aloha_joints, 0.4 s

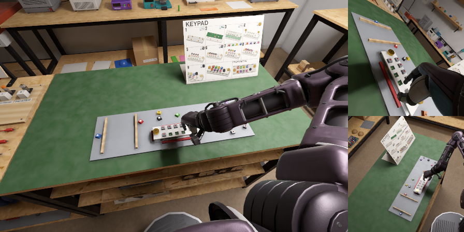R joints 109 70 -143 138 25 -49 82, 386 -209 64, 1 0 -100, 97 24 1, 12, tips 13 22 104, 12 57 105, 6 36 62, -8 34 55, -18 33 50. Torso joints 722. Base. Head -24 52. Camera 119 -35 556, 57 -25 -78, -40 -92 0
[1.909, 1.218, -2.493, 2.407, 0.429, -0.851, 1.432, 0.15, 0.013, 0.022, 0.104, 0.012, 0.057, 0.105, 0.006, 0.036, 0.062, -0.008, 0.034, 0.055, -0.018, 0.033, 0.050, 0.722, 0.000, 0.000, 0.000, -0.412, 0.900]

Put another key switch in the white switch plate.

[2.102, 1.569, -2.576, 2.223, 1.175, -0.539, 0.144, 0.16, 0.013, 0.022, 0.104, 0.012, 0.057, 0.105, 0.006, 0.036, 0.062, -0.008, 0.034, 0.055, -0.018, 0.033, 0.050, 0.722, 0.000, 0.000, 0.000, -0.410, 0.901]
